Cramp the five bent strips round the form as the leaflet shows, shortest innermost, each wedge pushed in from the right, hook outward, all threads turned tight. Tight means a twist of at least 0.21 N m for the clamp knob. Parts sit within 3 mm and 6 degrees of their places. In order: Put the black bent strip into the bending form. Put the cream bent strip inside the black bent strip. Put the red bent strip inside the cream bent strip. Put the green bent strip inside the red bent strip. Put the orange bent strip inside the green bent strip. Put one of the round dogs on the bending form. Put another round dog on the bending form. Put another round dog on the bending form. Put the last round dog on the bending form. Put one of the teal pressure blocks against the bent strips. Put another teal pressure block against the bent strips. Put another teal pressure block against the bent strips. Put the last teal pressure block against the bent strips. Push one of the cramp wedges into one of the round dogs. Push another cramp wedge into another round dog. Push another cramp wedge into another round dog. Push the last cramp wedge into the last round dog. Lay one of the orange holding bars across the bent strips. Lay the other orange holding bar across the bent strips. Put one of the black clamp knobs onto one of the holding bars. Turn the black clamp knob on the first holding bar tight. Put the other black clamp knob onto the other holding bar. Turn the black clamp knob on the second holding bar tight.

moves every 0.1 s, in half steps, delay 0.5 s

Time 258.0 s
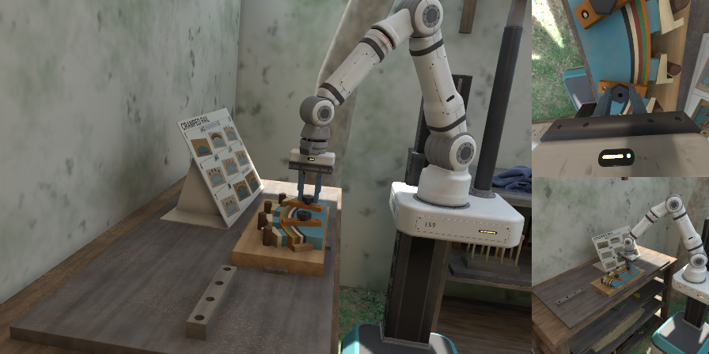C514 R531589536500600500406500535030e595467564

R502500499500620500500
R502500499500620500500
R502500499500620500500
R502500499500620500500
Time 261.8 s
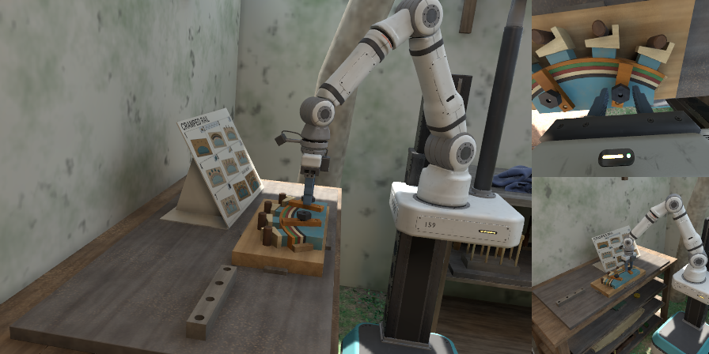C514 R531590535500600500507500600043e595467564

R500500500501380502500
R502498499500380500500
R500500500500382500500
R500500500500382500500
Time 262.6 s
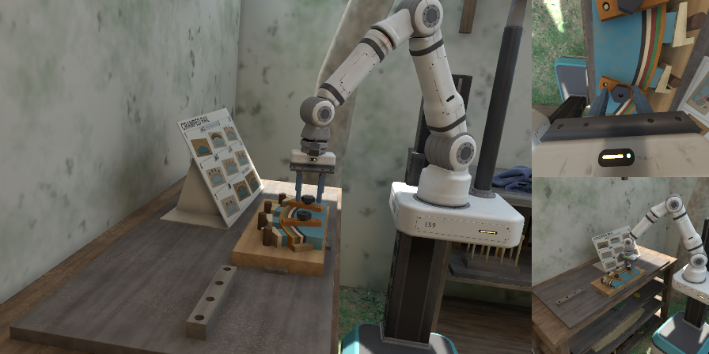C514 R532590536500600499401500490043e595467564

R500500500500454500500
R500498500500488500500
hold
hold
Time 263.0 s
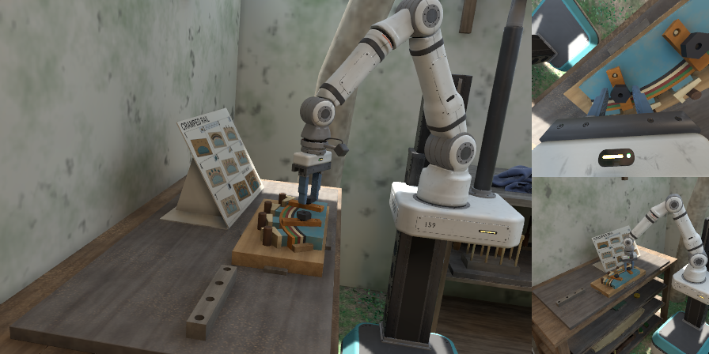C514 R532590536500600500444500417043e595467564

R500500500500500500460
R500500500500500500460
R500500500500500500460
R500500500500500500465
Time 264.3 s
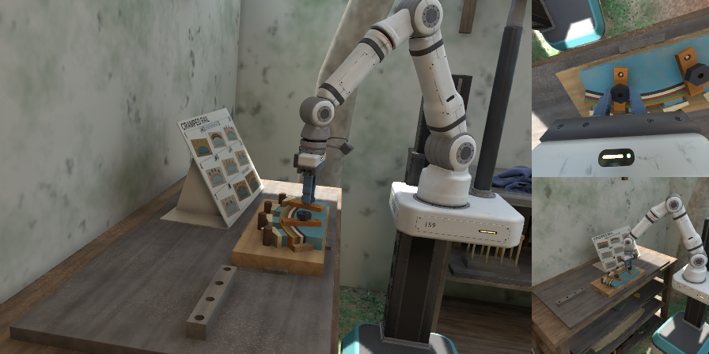C514 R531590536500600500460500409030e595467564

R500500500500620500500
R500500500500620500500
R500500500500620500500
R500500500500620500500
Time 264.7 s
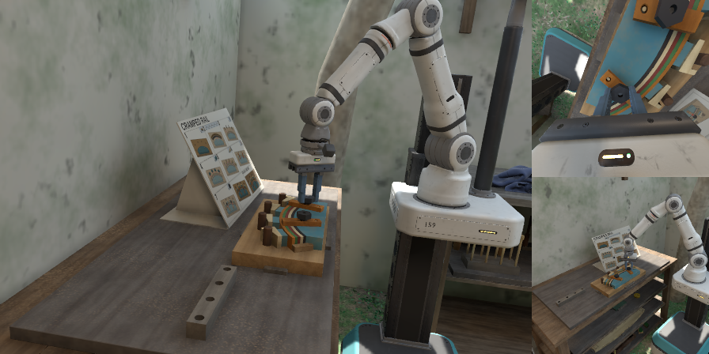C514 R531590536500600500404500470030e595467564

R500500500500620500500
R500500500500620500500
R500500500500620500500
R500500500500620500500
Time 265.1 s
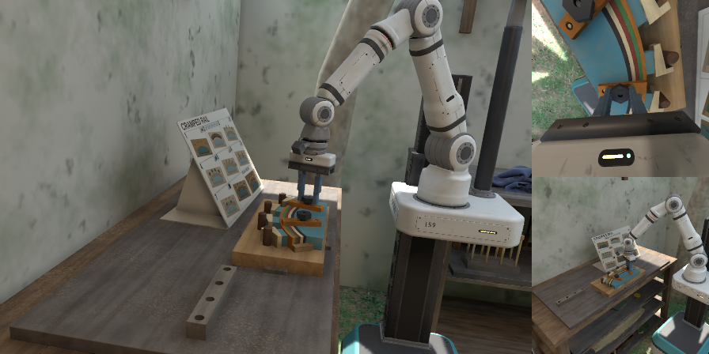C514 R531590536500600500416500554030e595467564

R500500500500618500500
R500500500500618500500
R500500500500620500500
R500500500500620500500
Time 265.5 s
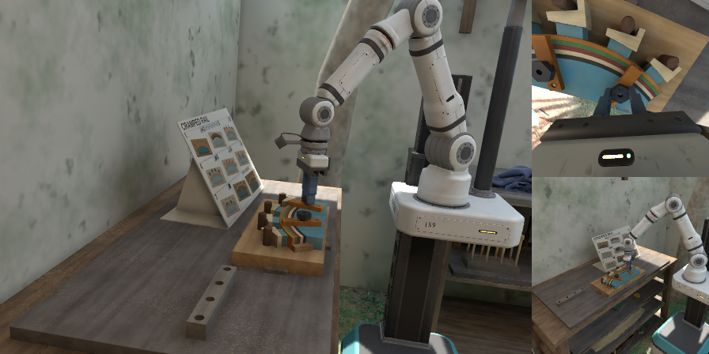C514 R531590536500600500488500599030e594467564

R500500500500620500500
R500500500500620500500
R500500500500620500500
R500500500500620500500
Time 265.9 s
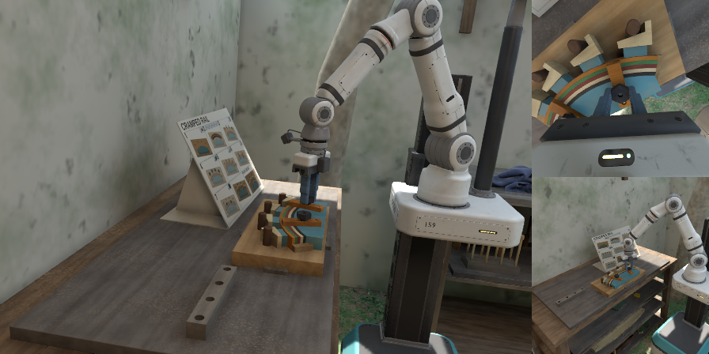C514 R531590536500600500568500573030e594467564

R500500500500620500500
R500500500500594500500
R500500500500546500500
R500500500500512500500
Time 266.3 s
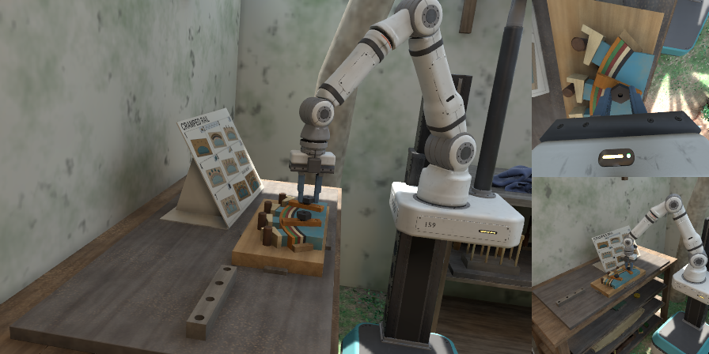C514 R531590536500600500600500495030e594467564

hold
hold
R500500500500500500513
hold
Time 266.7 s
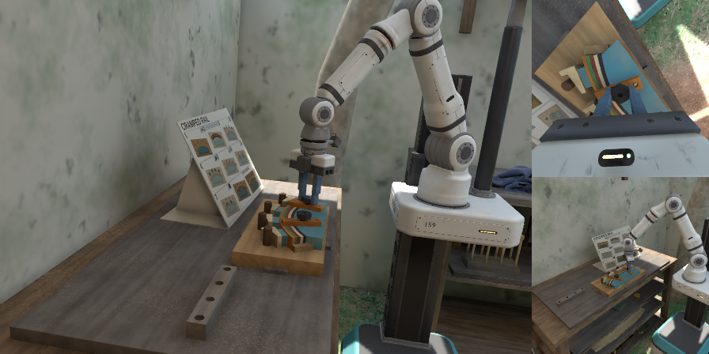C514 R531590536500600500570500429030e594467564

hold
hold
R500500500500474500500
R500500500500428500500
R500500500500394500500
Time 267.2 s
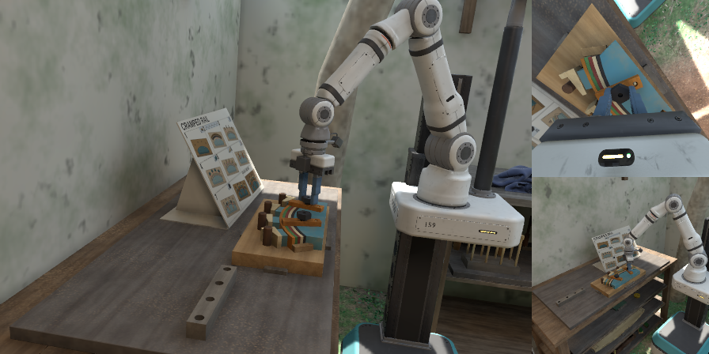C514 R531590536500600500569500428031e594467564

R500500500500382500500
R500500500500380500500
R500500500500380500500
R500500500500380500500
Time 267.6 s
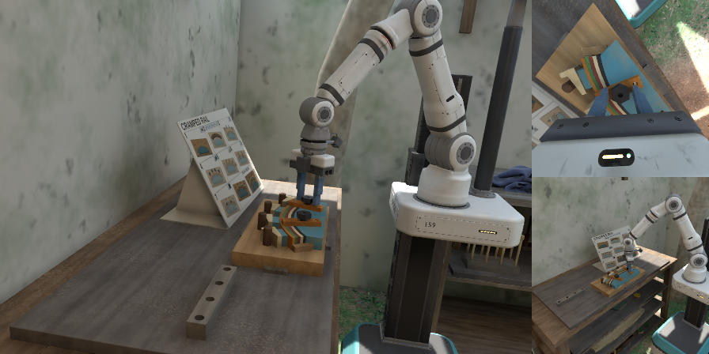C514 R531590536500600500574500433043e594467564

R500500500500382500500
R500498500500382500500
R500498500500380500500
R500500500500380500500
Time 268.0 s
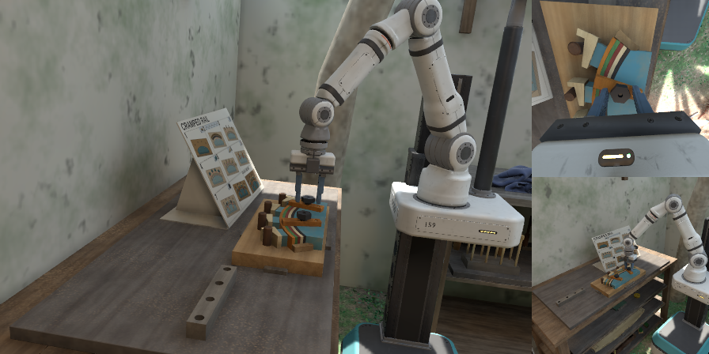C514 R531590536500600500600500508043e594467564

R500500500500380500500
R501500502500380500500
R501500502500382500500
R500500500500382500500
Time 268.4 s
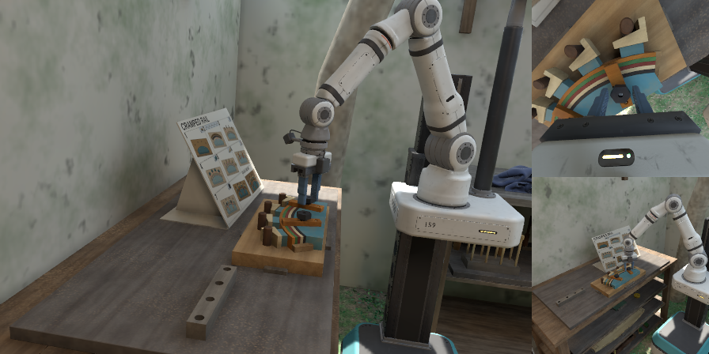C514 R531590536500600500558500581043e594467564

R500500500500380500500
R500500500500380500500
R500500500500380500500
R500500500501380502500
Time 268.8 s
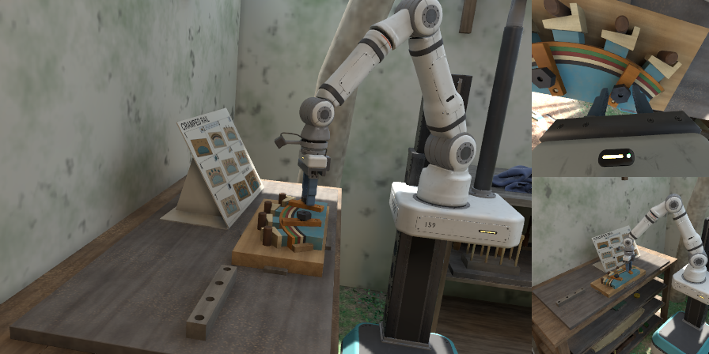C514 R531590536500600500475500597043e594467564

R500498500501380502500
R502498499500382500500
R500500500500382500500
R500500500500380500500
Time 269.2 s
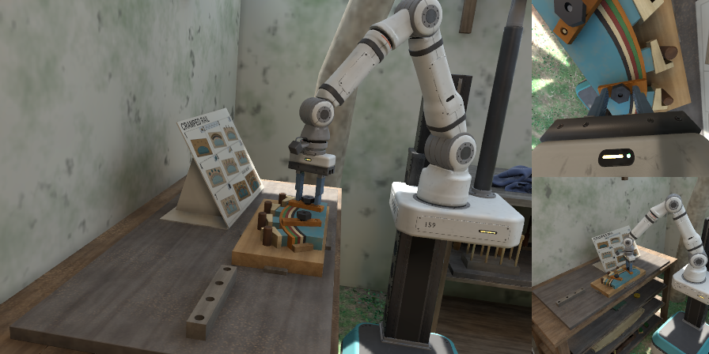C514 R531590536500600499410500543043e594467564

R500500500500380500500
R500500500500406500500
R500500500500454500500
R500500500500488500500
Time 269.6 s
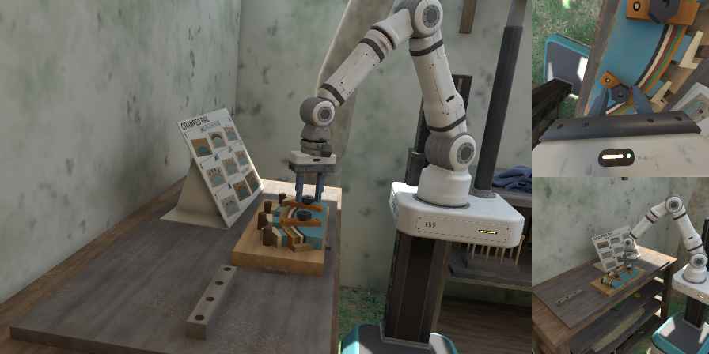C514 R532590536500600500409500459043e595467564

hold
hold
R500498500500500500460
R500498500500500500460
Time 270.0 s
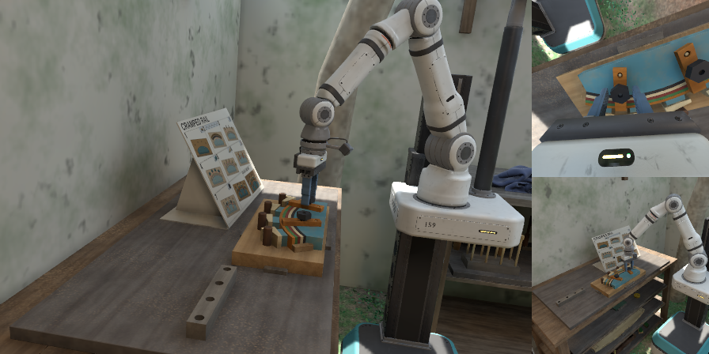C514 R531590536500600500467500406043e594467564

R500500500500500500460
hold
R500500500500500500466
hold
R500500500500524500500
R500500500500568500500
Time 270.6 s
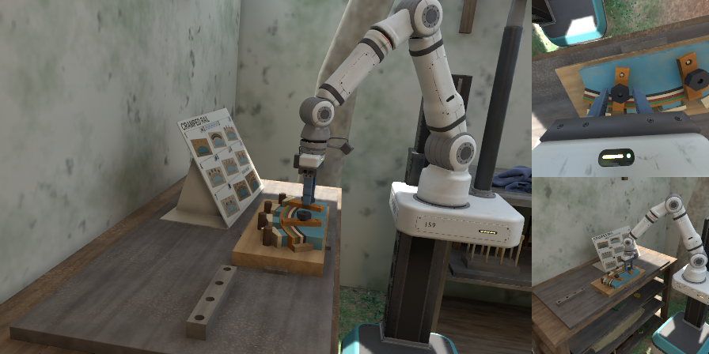C514 R531590536500600500472500404043e594467564

R500500500500598500500
R500500500500608500500
R500500500500610500500
R500500500500610500500
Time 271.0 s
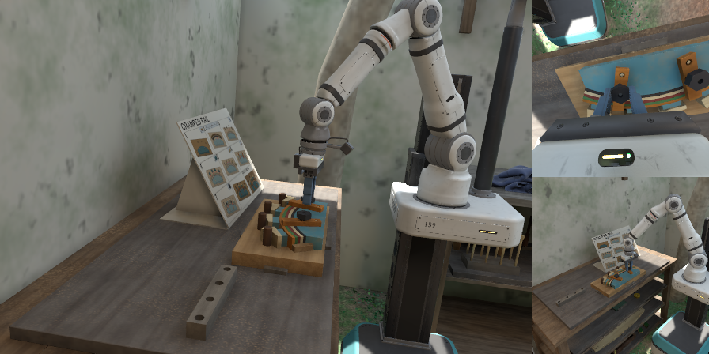C514 R531590536500600500472500404030e594467564

R500500500500610500500
R500500500500610500500
R500500500500612500500
R500500500500612500500
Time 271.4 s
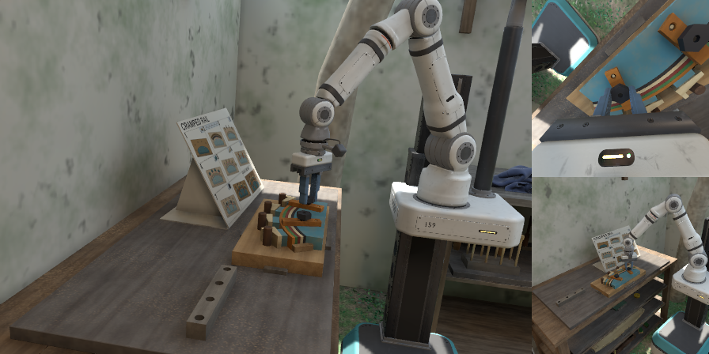C514 R531590536500600500422500437030e594467564

R500500500500610500500
R500500500500610500500
R500500500500610500500
R500500500500610500500
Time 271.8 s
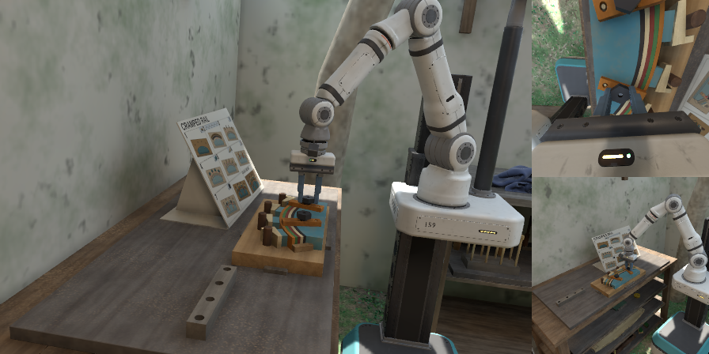C514 R531590536500600500401500513030e594467564

R500500500500610500500
R502500499500610500500
R502500499500610500500
R502500499500610500500
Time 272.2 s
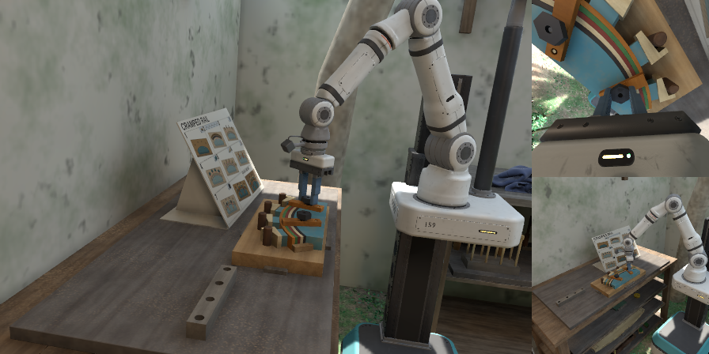C514 R531590536500600500441500581030e594467564

R502500499500610500500
R502500499500610500500
R502500499500596500500
R502500499500570500500
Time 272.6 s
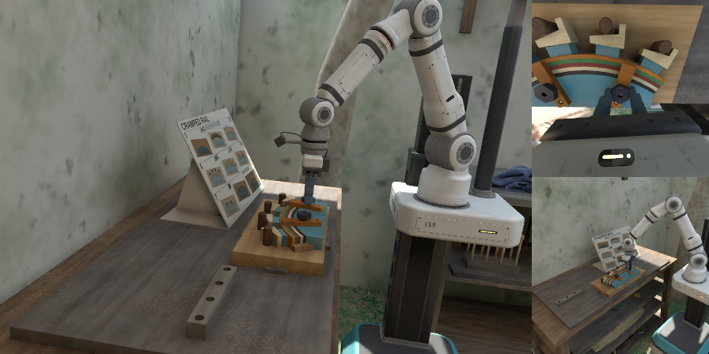C514 R531590536500600500517500599030e594467564

R502500499500552500500
R502500499500546500500
R502500499500538500500
R502500499500528500500
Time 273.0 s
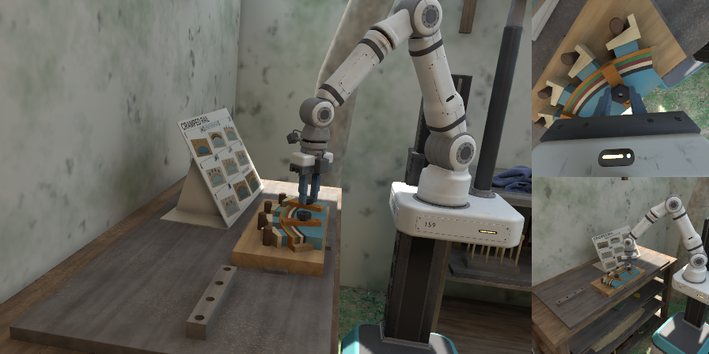C514 R531590536500600500583500556030e594467564

R502500499500520500500
R500500500500498500500
hold
hold
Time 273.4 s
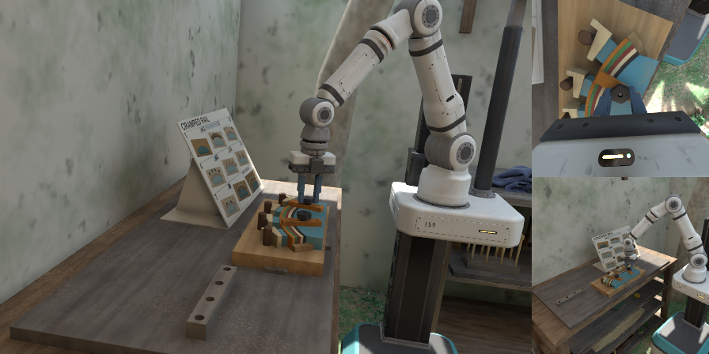C514 R531590536500600500599500517030e594467564

hold
hold
R500500500500496500520
hold
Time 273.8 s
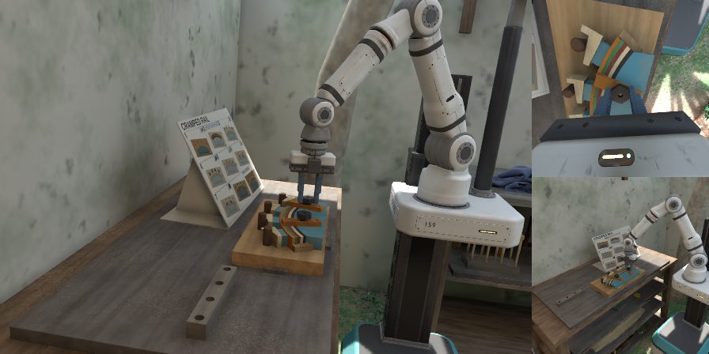C514 R531590536500600500600500506030e594467564

hold
hold
hold
hold
R500498500
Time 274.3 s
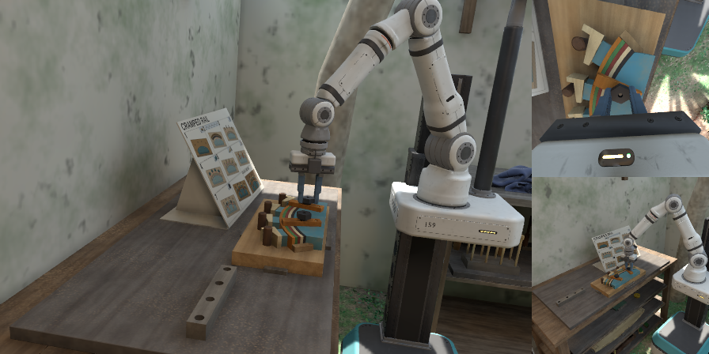C514 R531590536500600500600500507034e594467564

R500484500
R500466500
R504442502
R507424502
R512412506
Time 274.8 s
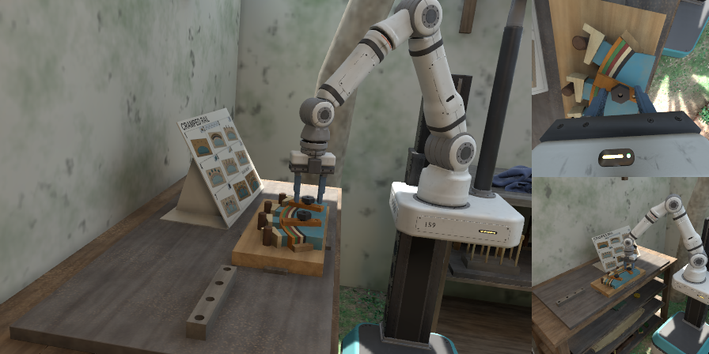C514 R531590536500600500600500508050e594467564

R520410510
R524420512
R524432512
R519452508
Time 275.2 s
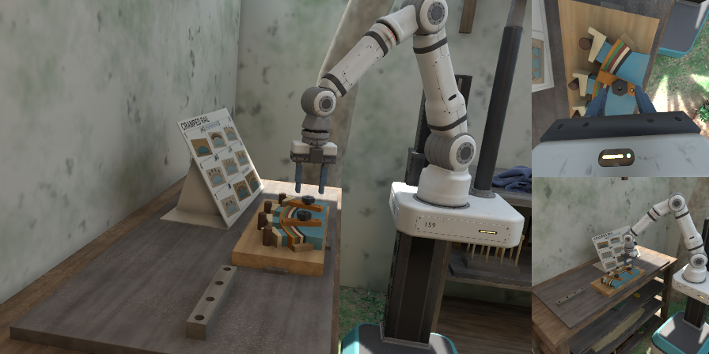C514 R532581536500600500600500509050e598465566

R512470506
R505486504
hold
hold
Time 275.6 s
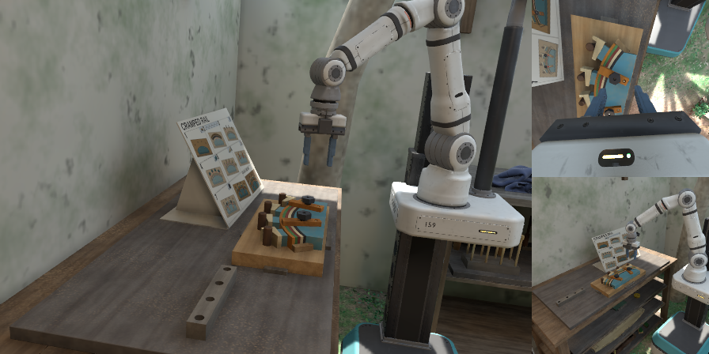C514 R536563538500600500600500509050e610460571

hold
hold
hold
hold
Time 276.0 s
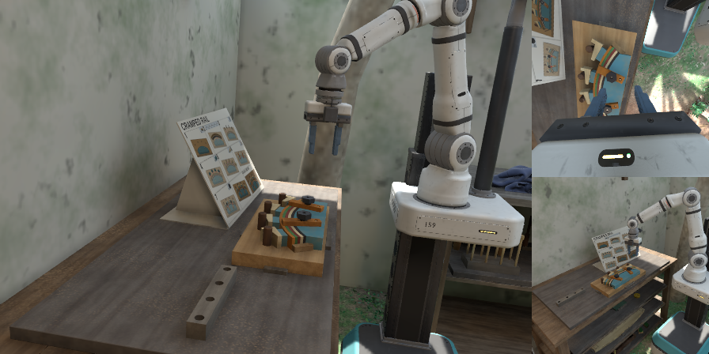C514 R538558539500600500600500509050e616458573

hold
hold
hold
hold
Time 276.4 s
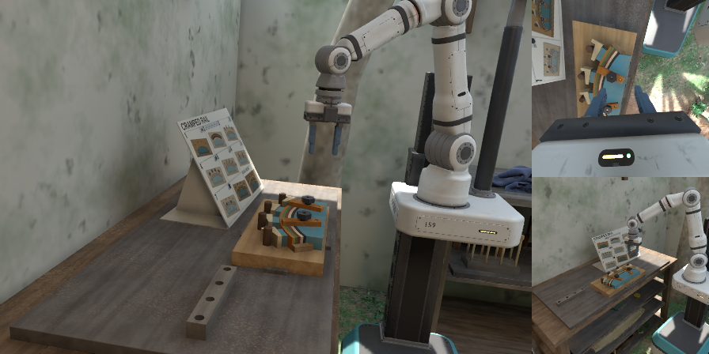C514 R538558539500600500600500509050e616458573

hold
hold
hold
hold
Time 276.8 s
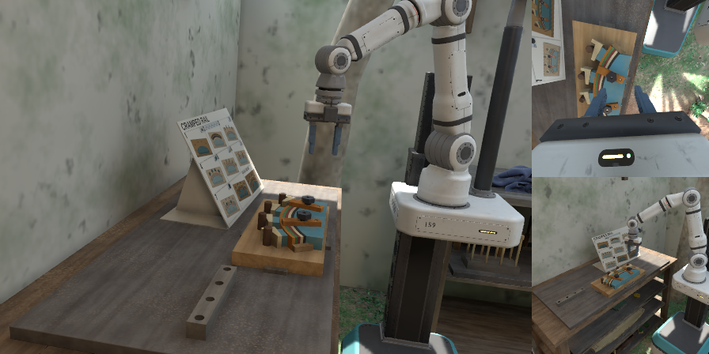C514 R538558539500600500600500509050e616458573

done
